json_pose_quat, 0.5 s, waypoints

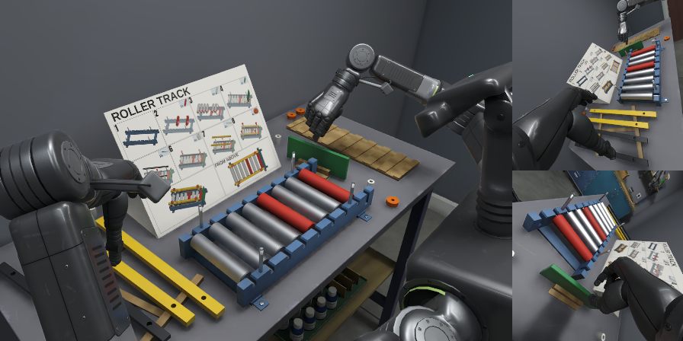R 582 -256 112, 26 3 -97, -12 99 0, 9, tips 15 30 124, 15 64 126, 6 44 75, -9 40 66, -21 39 59. L 447 392 284, 11 -13 -99, -63 76 -17, 96, tips 15 12 123, 21 -106 124, 4 -106 125, -13 -107 122, -28 -104 102. Base. Camera 1 607 693, 57 -60 -56, -72 -70 2
{"right": {"position": [0.582, -0.256, 0.112], "rotation": [0.130, -0.060, 0.990, 0.007], "gripper": 0.009, "thumb": [0.015, 0.030, 0.124], "index": [0.015, 0.064, 0.126], "middle": [0.006, 0.044, 0.075], "ring": [-0.009, 0.040, 0.066], "little": [-0.021, 0.039, 0.059]}, "left": {"position": [0.447, 0.392, 0.284], "rotation": [0.030, -0.338, 0.937, -0.081], "gripper": 0.096, "thumb": [0.015, 0.012, 0.123], "index": [0.021, -0.106, 0.124], "middle": [0.004, -0.106, 0.125], "ring": [-0.013, -0.107, 0.122], "little": [-0.028, -0.104, 0.102]}, "base": [0.000, 0.000, 0.000]}

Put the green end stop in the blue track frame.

{"right": {"position": [0.582, -0.257, 0.080], "rotation": [0.125, -0.057, 0.990, 0.011], "gripper": 0.008, "thumb": [0.015, 0.032, 0.124], "index": [0.015, 0.062, 0.126], "middle": [0.006, 0.043, 0.075], "ring": [-0.009, 0.040, 0.067], "little": [-0.021, 0.039, 0.060]}, "left": {"rotation": [0.031, -0.339, 0.937, -0.079]}}
